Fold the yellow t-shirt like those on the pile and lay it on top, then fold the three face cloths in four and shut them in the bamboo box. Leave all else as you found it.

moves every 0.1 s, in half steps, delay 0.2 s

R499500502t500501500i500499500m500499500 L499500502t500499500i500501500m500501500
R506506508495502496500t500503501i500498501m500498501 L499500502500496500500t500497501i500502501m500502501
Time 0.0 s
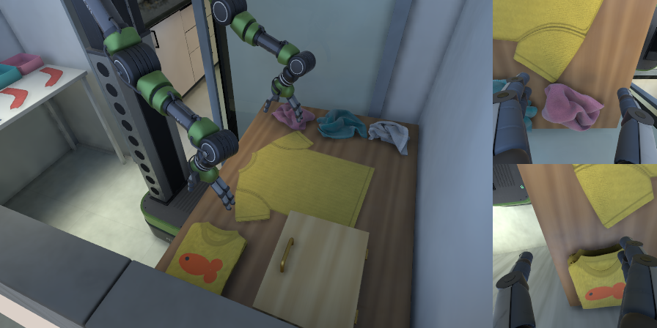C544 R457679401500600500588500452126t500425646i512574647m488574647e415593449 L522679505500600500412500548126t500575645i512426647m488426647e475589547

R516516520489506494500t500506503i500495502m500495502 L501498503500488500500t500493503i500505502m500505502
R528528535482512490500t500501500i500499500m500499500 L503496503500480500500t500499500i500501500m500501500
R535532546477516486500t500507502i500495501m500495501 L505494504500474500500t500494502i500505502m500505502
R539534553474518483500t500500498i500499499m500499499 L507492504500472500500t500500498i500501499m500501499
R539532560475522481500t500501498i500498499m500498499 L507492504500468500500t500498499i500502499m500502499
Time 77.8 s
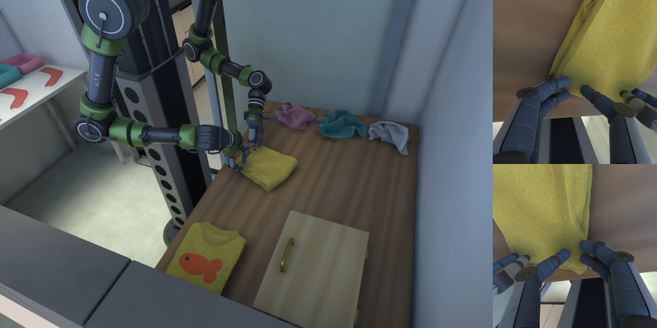C544 R479694452517597516439523424015t500483645i512516646m488515646e374631438 L493694478496597477469477408015t500517645i512485647m488485646e437630564

R493470496496500505500m500502500 L499470508506502502500t500502500
R493462496496498505500t500497500i500503500m500502500 L499464508506502502500t500503500i500497500m500497500
R496456494496498505500 L502456507506502500500
R496456494498498506500 L504456508506500500500
R497466495 L503466505
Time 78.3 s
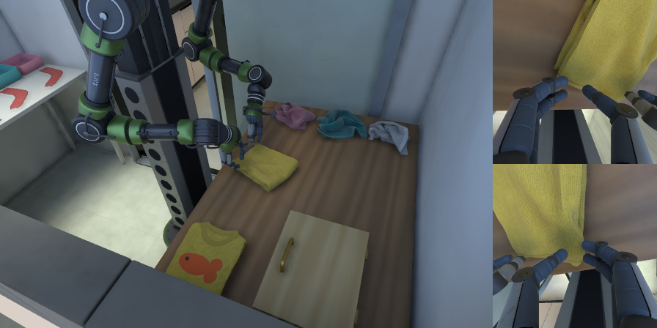C544 R477688451513598514439520423023t500479645i512519646m488520646e373631438 L492688480495598481469480407023t500521645i512481647m488481647e437630564

hold
R499494497499500502500
hold
hold
R500502500
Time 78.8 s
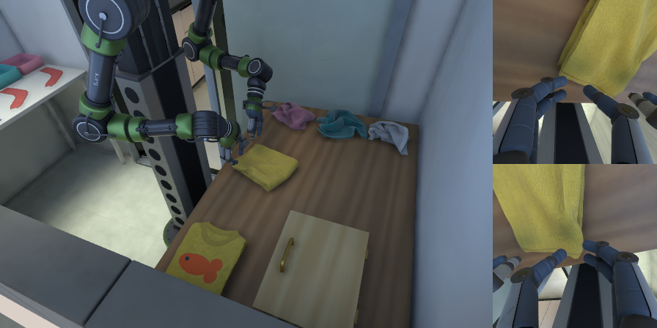C544 R476684450511598514439518423024t500479645i512520646m488520646e374631438 L493684481495598483469482407024t500521645i512480647m488480647e437630564

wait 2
Re499490497 L500504500e501492498
Re501482498 Le501484498
R500504500e501474498 Le501474498
Re501466498 Le503468499
Re503460499 Le503462497
Re503454499 Le503456497
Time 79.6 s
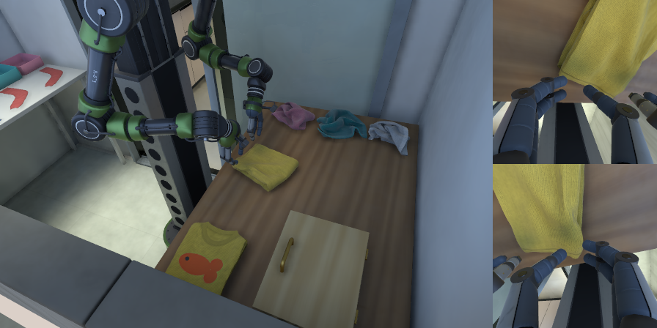C544 R476684450511598514439518423024t500479645i512520646m488520646e374628438 L493684480495598483469482407024t500521645i512480647m488480647e437627564

Re505450497 Le504452495
Re505448497 Le506448496
Re507446498 Le506448494
Re507446498 Le506448494
Re509448497 Le509448492
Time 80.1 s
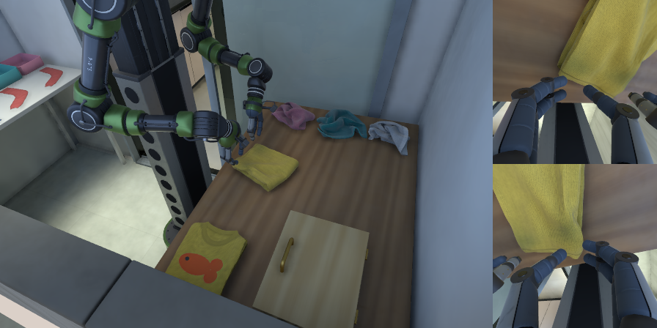C544 R476684450511598514439518423024t500479645i512520646m488520646e375619438 L493684480495598483469482407024t500521645i512480647m488480647e438618563

Re509448497 Le509450492
R500502500e511448498 Le510450491
Re511452498 Le510454491
Re511458498 Le509460492
R500500500e509466497 L500500500e506466494
